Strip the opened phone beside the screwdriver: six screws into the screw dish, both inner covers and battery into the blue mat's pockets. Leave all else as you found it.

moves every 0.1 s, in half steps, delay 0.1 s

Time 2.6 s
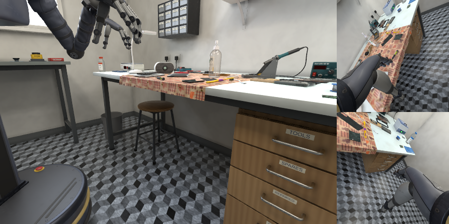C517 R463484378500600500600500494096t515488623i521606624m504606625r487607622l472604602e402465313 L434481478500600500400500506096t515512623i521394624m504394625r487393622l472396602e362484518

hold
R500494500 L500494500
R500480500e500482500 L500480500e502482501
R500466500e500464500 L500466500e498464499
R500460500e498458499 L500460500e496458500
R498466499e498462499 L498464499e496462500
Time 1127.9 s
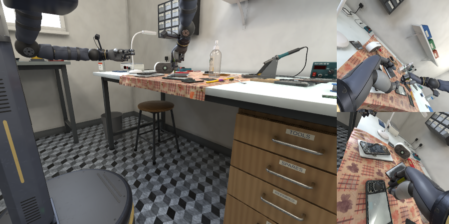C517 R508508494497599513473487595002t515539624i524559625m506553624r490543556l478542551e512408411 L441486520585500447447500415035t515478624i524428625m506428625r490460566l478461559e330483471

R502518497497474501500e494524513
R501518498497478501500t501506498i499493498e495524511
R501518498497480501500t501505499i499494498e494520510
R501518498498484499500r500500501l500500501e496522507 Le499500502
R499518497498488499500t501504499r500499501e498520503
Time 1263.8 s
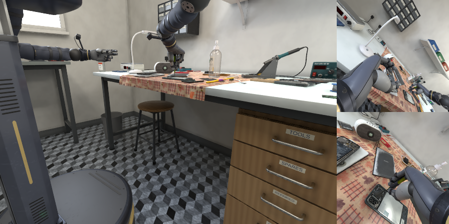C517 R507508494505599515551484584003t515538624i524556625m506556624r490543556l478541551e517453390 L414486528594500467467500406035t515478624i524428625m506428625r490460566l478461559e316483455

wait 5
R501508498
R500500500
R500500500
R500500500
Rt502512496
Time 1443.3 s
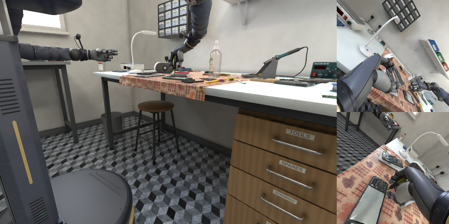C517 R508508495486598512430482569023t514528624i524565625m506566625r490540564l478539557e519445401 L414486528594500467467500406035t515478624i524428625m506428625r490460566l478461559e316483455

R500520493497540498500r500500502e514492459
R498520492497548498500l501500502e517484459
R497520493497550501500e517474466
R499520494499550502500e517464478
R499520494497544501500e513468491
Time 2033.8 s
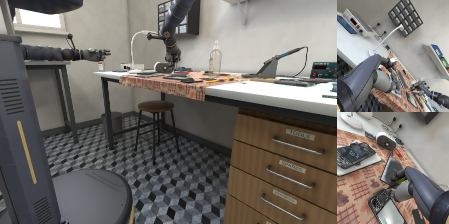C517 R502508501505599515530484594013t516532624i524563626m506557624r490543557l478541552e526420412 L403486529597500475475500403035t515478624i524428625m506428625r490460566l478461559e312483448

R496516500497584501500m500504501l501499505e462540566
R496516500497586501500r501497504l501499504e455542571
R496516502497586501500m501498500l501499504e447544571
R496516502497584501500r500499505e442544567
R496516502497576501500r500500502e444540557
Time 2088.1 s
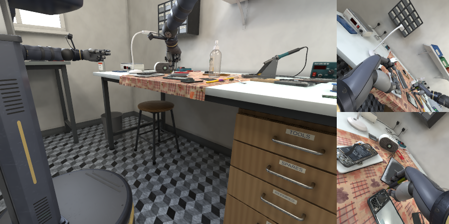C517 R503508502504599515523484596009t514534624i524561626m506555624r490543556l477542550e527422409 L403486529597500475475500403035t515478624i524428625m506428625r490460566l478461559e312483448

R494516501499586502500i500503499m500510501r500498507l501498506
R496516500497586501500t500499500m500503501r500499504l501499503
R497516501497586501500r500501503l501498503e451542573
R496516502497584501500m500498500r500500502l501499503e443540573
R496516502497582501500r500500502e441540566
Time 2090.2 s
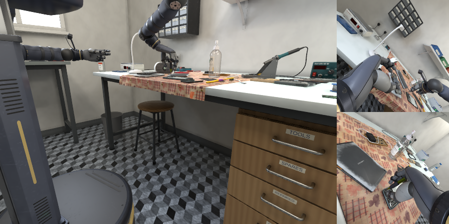C517 R501508503516599500599484498016t515531624i524563625m506562625r490540566l479539559e506439437 L403486529597500475475500403035t515478624i524428625m506428625r490460566l478461559e312483448

Rt500503500i500496500m501496500
Rt500504500i500495500m500496500
Rm500499500
Rt500501499i499499499m500499499
Rt500508497i498497498m500496498r500500498l500501499
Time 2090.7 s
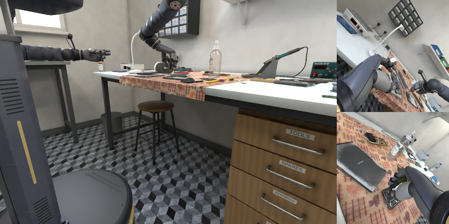C517 R502508503516599500599484498007t515536624i524558626m506557626r490540566l479539559e506439437 L403486529597500475475500403035t515478624i524428625m506428625r490460566l478461559e312483448

Rt501515494i498493497m499492496r500500497l501500497
Rt502517494i498491497m499491496
Rr500500497l501501497
R502518497i498491497r500500497l501501497
Rt501516494
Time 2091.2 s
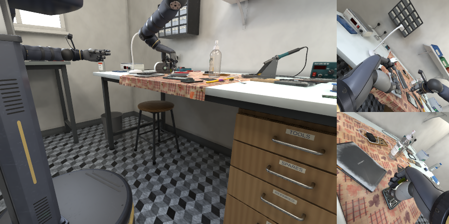C517 R501508503516599500599484498004t515538623i523557625m506556624r490540563l479539556e506439437 L403486529597500475475500403035t515478624i524428625m506428625r490460566l478461559e312483448

R500520496499496502500r500500497l500500498
R500520496497490501500
R500518496497484501500t502517494r500501497l500500498
R500520496499480502500
R502520494499476502500
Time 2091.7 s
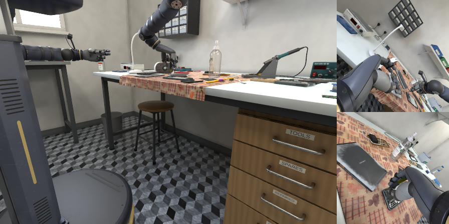C517 R501508503516599501599484504004t516538623i523557625m506555624r490540559l479540553e508439436 L403486529597500475475500403035t515478624i524428625m506428625r490460566l478461559e312483448

R502518494497474501500r499501498l500501499
R503520495496470502500
R503520495496464502500
R504518493499462502500e526484471
R504520493499460502500r500501499l500501499
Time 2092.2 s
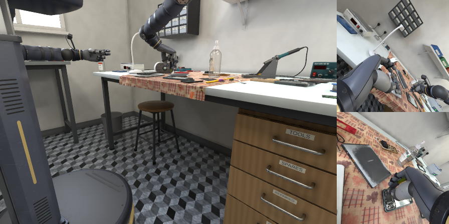C517 R501508502515599505594484531003t516538624i523558625m506555624r490542556l479541551e513436430 L403486529597500475475500403035t515478624i524428625m506428625r490460566l478461559e312483448

R504520493497460501500
R503520495497460501500
R503520495497460501500
R504520493497460501500
R504520493497460501500e519488467
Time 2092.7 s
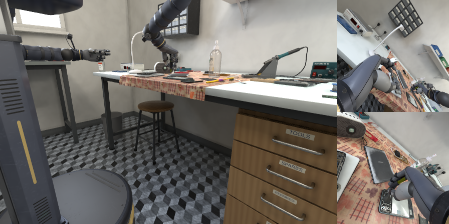C517 R502508502513599510576484563003t516538624i523558625m506555624r490543556l478542550e520432421 L403486529597500475475500403035t515478624i524428625m506428625r490460566l478461559e312483448

R504520493497460501500e517484470
R505520496497460501500e516484472
R505520496497460501500
R506520494497460501500
R506520494499460502500
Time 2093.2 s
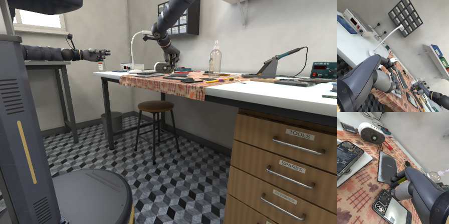C517 R502508502508599514547484587003t516538624i523558625m506555624r490543556l478542550e525426413 L403486529597500475475500403035t515478624i524428625m506428625r490460566l478461559e312483448

R505520496499462502500
R505518496497464501500
R505518496497468501500
R505520496497470501500
R505520496497474501500
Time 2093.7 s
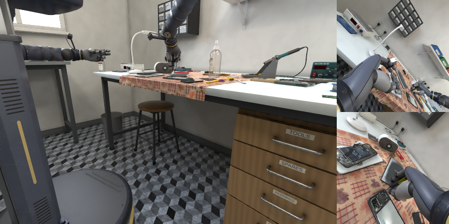C517 R502508502503599516515483597003t516538624i523558625m506555624r490543556l478542550e527422408 L403486529597500475475500403035t515478624i524428625m506428625r490460566l478461559e312483448

R504520498497480501500
R504520498497484501500
R504518498497486501500
hold
hold
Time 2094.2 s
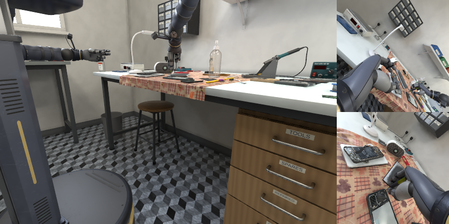C517 R503508502500599516496484599003t516538624i523558625m506555624r490543556l478542550e527418409 L403486529597500475475500403035t515478624i524428625m506428625r490460566l478461559e312483448

hold
Rt500508497i499495498m500497498
R501516498498502499500t500499500i500499500m500499500
R501516498497520501500t500498500i500501500m500501500e499516497
R499516497497540501500t500498500i500503500m500503500e498532496
R498516496498562499500t500497500i500504500m500504500e493546503
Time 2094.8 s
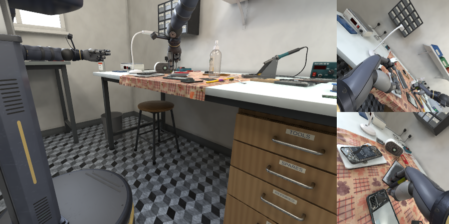C517 R503508502501599516506484599007t516536624i523559626m506556625r490543556l478542550e527418409 L403486529597500475475500403035t515478624i524428625m506428625r490460566l478461559e312483448

R497516498498578499500t500493500i500507500m500508500r500499502l500499501
R496516500499584502500t499494501m500508501r500498506l501498505
R496516500499584502500i500503500r500499505l500499504e467544559
R496516500497584501500r500499503l501498504e459536571
R496516502497586501500t499499500r500500502l500499504e450542575
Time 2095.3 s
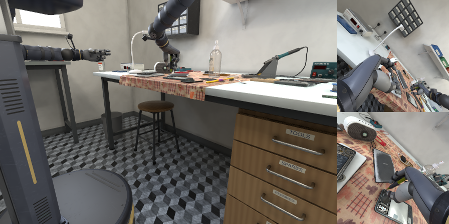C517 R502508502511599512570484569022t516529625i523566626m506565625r490541561l478540554e523430416 L403486529597500475475500403035t515478624i524428625m506428625r490460566l478461559e312483448

R496516502497586501500r500500502l501499504e443542573
R496516502497582501500r500500502l500500503
R498516503497568501500r500500502
R497516501497552501500r500500502l500500501
R498516499497530501500r500500502
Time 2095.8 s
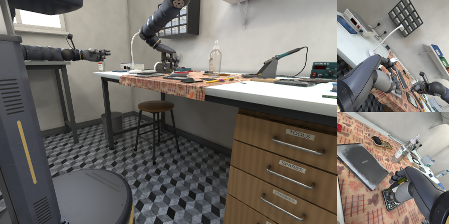C517 R502508503515599502599485506023t515528625i523566626m506566625r490541564l478539559e509439434 L403486529597500476476500403035t515478624i524428625m506428625r490460566l478461559e312483448

Rr500500502
hold
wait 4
R502516497
Rt500505500i500495500m500496500
Ri500494500m500495500
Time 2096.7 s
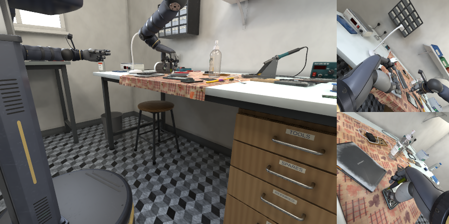C517 R502508503516599500599484497023t515528625i523566626m506566625r490541566l478539559e506440436 L403486529597500475475500403035t515478624i524428625m506428625r490460566l478461559e312483448

Rt500505500i500494500m500495500
Rt500505500i500494500m500495500
Rt500505500i500495500m500495500
Rt500502499i500498499m500499499
Rt501507497i499496498m500498498r500500499l501500499
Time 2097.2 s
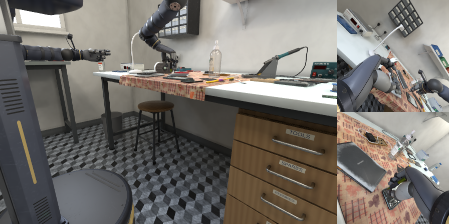C517 R502508503516599500599484497008t515535625i524558626m506558626r490541566l478539559e506440436 L403486529597500475475500403035t515478624i524428625m506428625r490460566l478461559e312483448

Rt502514495i499493497m500495497r500500497l501500497
Rt502518493i498490496m500493497
R499518497r500500497
Ri498489496m500494497r500500497l501501497
R501518498497494501500
